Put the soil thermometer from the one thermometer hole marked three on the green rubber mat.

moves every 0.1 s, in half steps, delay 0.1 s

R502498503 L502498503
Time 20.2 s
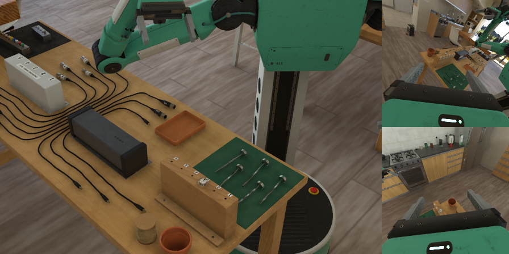C539 R487645515522544413405488470110e435698593 L612688466405528512505476597110e705713533

R496508485500502500500
R489522457502506499500
R484540431506508498500
R481550418506510498500
R483560414506512498500
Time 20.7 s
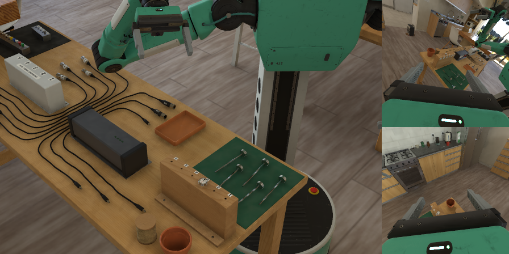C539 R483653502518547414404491474110e435697594 L613688466405528512505476597110e705713533

R487566416506514498496
R492572422508516497500
R500580429508518497489
R511588443509518498500
R521596458510518497486
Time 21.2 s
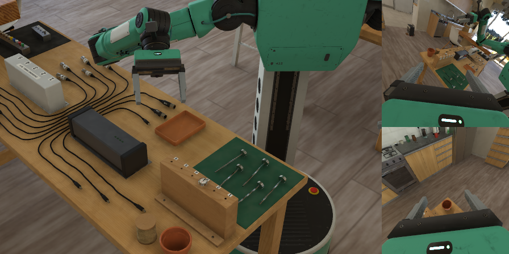C539 R482674481507554416401494488096e432690594 L613688467405528512505476597110e705713533

R531598478509518495500
R542600495509518495486
R550598514510518497500
R554592526509518498487
R557588537508516497500
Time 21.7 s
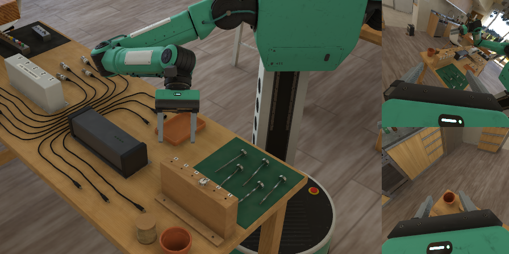C539 R493701481495561421400498505055e437701587 L613688466405528512505476597110e705713533

R557586544508514497491
R554584546508512497500
R551582546506512498500
R540576535506510498500
R528566519504508499500
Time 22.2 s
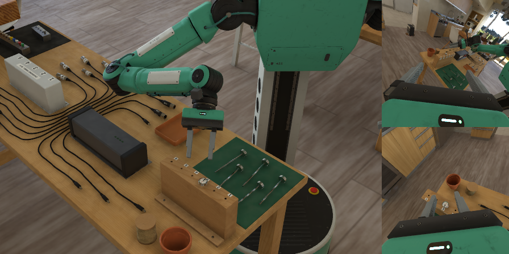C539 R506721491489565425401500515046e444715587 L613688467405528512505476597110e706713533

R513544507503504500500
R505520503
hold
hold
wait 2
R500496503
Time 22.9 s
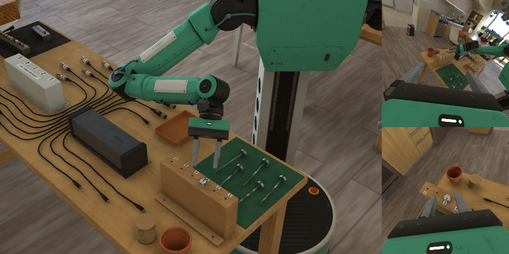C539 R508729492487567427402500518046e448721588 L613688467405528512505476597110e705713533

R501494504
hold
hold
R500502500500500500497
R498514494
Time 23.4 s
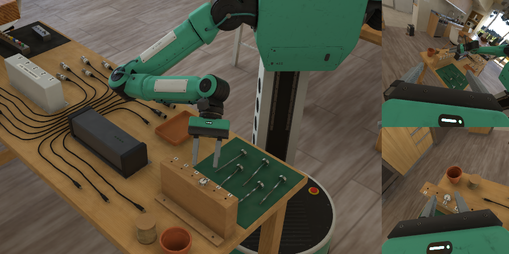C539 R508729492487567427402500518046e447721588 L613688467405528512505476597110e705713533

R497530487502500499493
R496538485e507508502
R496536485500500500497e495490497
R497528490e482468486
R498518494e475456481
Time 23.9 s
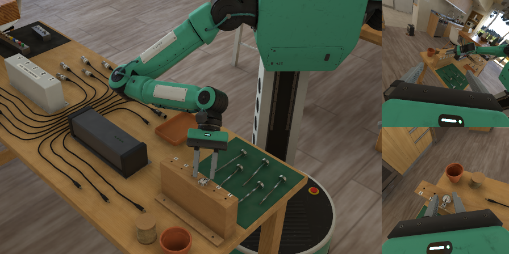C539 R507737489487567427402500518035e448722589 L613688467405528512505476597110e705713533

R499508498e484468487
Re495488494
hold
R501498502500500500465
hold
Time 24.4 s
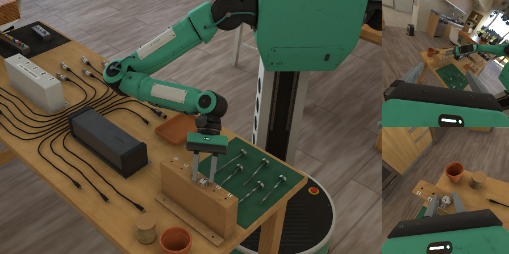C539 R507739488487567427402500518035e444715587 L613688467405528512505476597110e705713533

hold
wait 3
R500496503 L501496502
R500486503e502488499 L501486502e496488498
R501472502e503474498 L500472503e496472498
R502458503e503462498 L501460504e497460500
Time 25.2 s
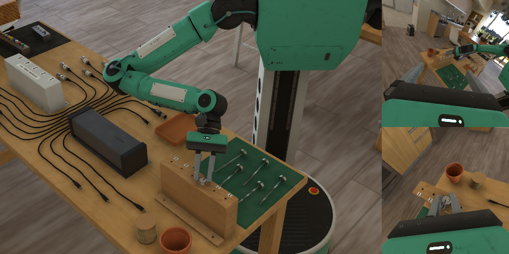C539 R507737488487567427402500518024e444714587 L613686466405528512505476597110e705712533

R501450504e502458496 L501450504e498454497
R500444503e501456494 L501444502e498452494
R501450502e502460493 L501450502e498454494
R501456502e502462496 L501456502e498458497
R501458502e503462498 L501458502e496460498
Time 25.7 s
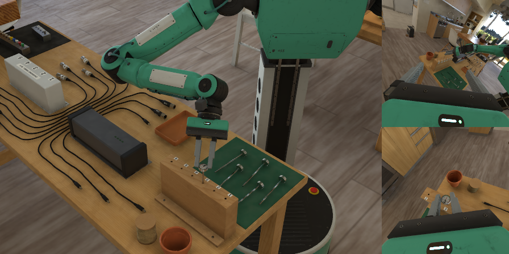C539 R507725488487567427402500518024e444703586 L613673466405528512505476597110e705700533

R500456503e503460498 L501456504e496458498
R500456503e503460498 L501458504e497458500
R500454503e502460496 L502456503e499456498
R501458502e502462496 L501458502e498458497
R501460502e502462496 L501458502e496460498
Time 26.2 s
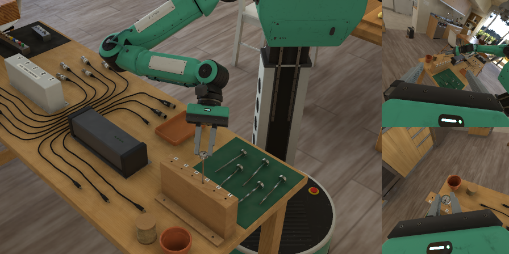C539 R507712488487567427402500518024e444689586 L613661466405528512505476597110e706687533

R501458502e503462498 L500458503e496460498
R500458503e503462498 L501458504e497458500
R501464504e503464500 L501464504e497462500
R502476503e503472500 L502478503e497472502
R501490502 L501490502
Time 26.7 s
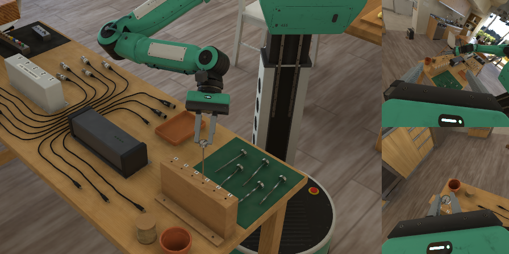C539 R507703488487567427402500518024e444680587 L613652467405528512505476597110e706678533

hold
hold
hold
hold
R509496508500498503500e490478485
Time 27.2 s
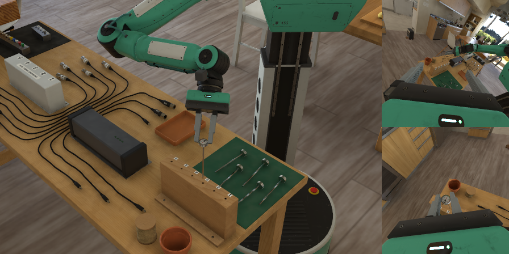C539 R507703488487567427402500518024e444679587 L612652466405528512505476597110e705677533

R511496514502496506500e479452473
R505498519503494508500e475436474
R509500518502492506500e476428470
R514498517501492507500e479418458
R505498519502496509500e482416458
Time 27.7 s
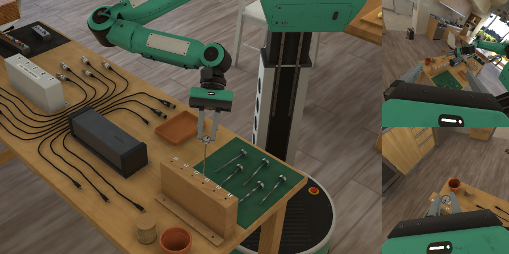C539 R509703491487567427401495513024e439666582 L613652466405528512505476597110e705677533

R498500520503496508500e489416463
R499502518505494509500e494430467 L502498503
R502502516505494509500e499434463
R507502515505494509500e503438459
R504502515505492509500e509434460
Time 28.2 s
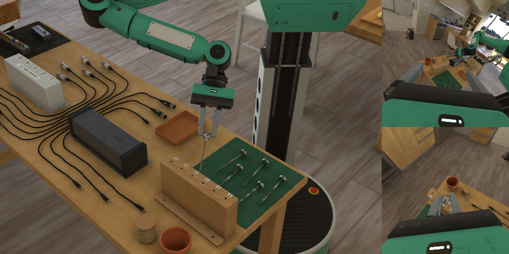C539 R510704495485568428401486507024e436642570 L613652466405528512505476597110e705677533

R507504515505492509500e514426450
R510502515503492510500e520422441
R504500515504494512500e528420442
R500500513504494512500e525436455
R501500514504494512500e520458467
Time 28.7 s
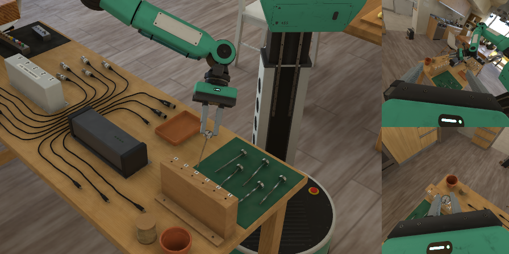C539 R511705498484569429403477500024e439626560 L613652466405528512505476597110e705677533

R504500515504494512500e523464464
R504502515503494510500e527466463
R509506524506486518500e531460458
R517518548517470540500e541480442
R524530565523456558500e550508430
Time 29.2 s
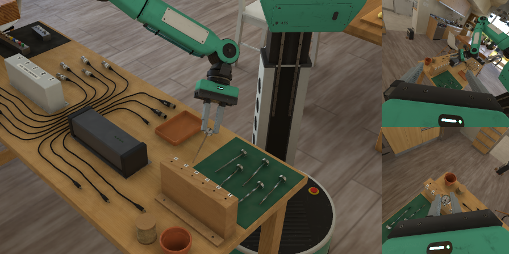C539 R513707505480570432410459484024e448615548 L613652466405528512505476597110e705677533

R527540573527450563500e551528426
R526548571529446563500e557542427
R523556571531446562500e562560431
R523558574531446559500e562570436
R521562575535446557500e562580449
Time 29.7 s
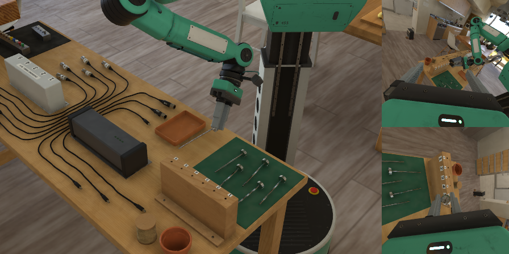C539 R519719522472573438458432439024e460624532 L613652466405528512505476597110e705677533

R520568574535444554500e562586459
R520576574535442554500e562596466
R520582571536442553500e560602479
R519588569540442550500e553602494
R515596567540444547500e549600504
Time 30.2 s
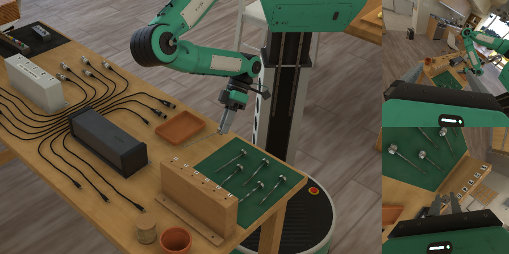C539 R525739541466577446530454416024e477649522 L613652466405528512505476597110e706677533

R514602563537446544500e544596511
R512600557535450538500e540588519
R510592545529460531500e529572521
R508578532520472520500e523554520
R506560521e517538515
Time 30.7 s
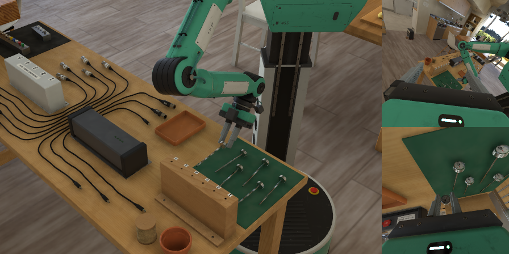C539 R528767556461579454575498434024e490678526 L613652466405528512505476597110e705677533

R501540512504496502500
R501518504
R501504502
hold
hold
hold
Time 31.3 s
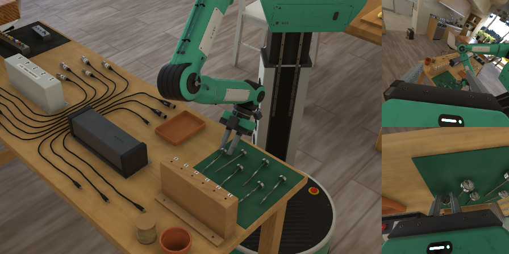C539 R529772557461580454576500435024e492681528 L613652466405528512505476597110e705677533

hold
R497500502
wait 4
R501502502
R501506502
R498506501
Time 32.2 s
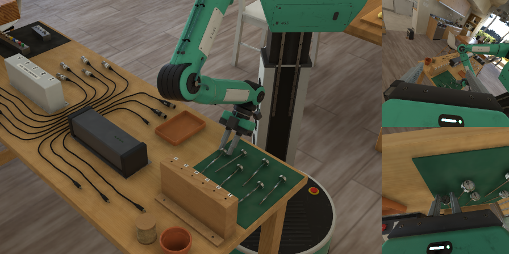C539 R529773557461580454576500435024e492681528 L613652466405528512505476597110e705677533

R498506501
R500506503
R501506502
R500498503
hold
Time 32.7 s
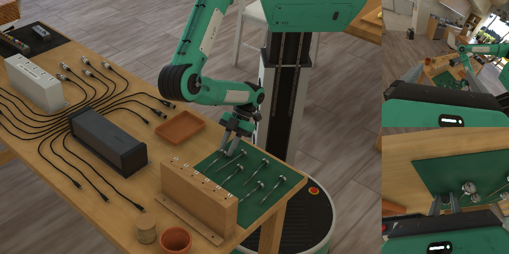C539 R528774557460579454576500435024e492682528 L613652467405528512505476597110e705677533

hold
hold
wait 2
R500500500500500500515
R500500500500500500513
hold
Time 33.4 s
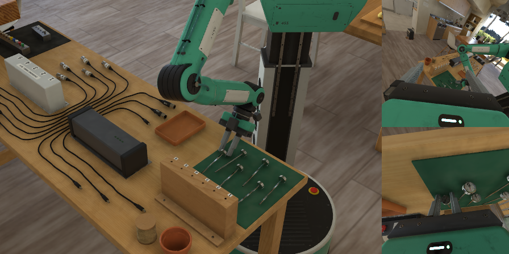C539 R528774557461580454576500435035e492681528 L613652466405528512505476597110e705677533

hold
R500496503
R500480503
R501460504500500500506
R505434509
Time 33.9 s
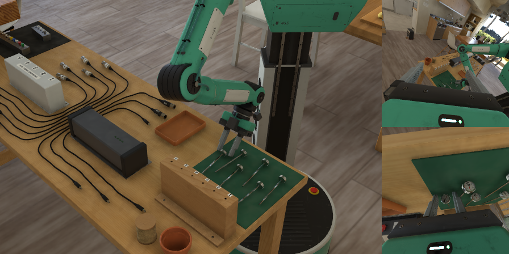C539 R529771557461580454576500435037e491680527 L613652466405528512505476597110e705677533

R510416515500500500533
R514410517
R512418519498500501536
R510434515
R507454512
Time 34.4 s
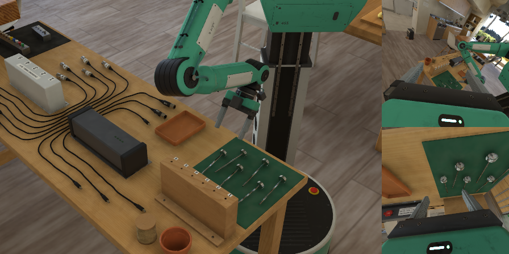C539 R531752560461580454576500435096e490675524 L613652466405528512505476597110e705677533

R503476508
hold
hold
hold
hold
hold
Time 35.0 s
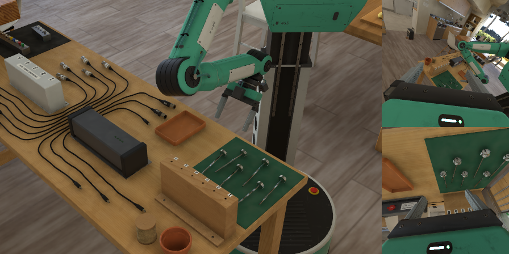C539 R532746562461580454576500435100e491674524 L613652466405528512505476597110e705677533

R502500503
hold
hold
hold
hold
hold
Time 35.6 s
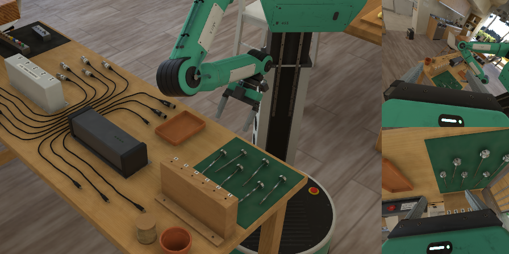C539 R533746562461580454576500435100e492675524 L613652466405528512505476597110e705677533

hold
hold
hold
hold
hold
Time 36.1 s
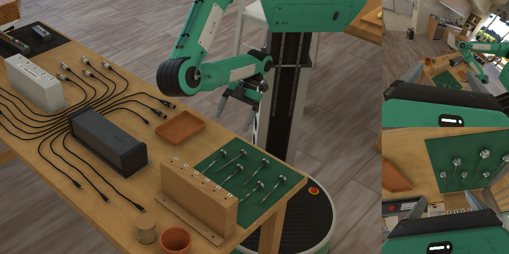C539 R533746562461580454576500435100e492675524 L613652466405528512505476597110e705677533

done
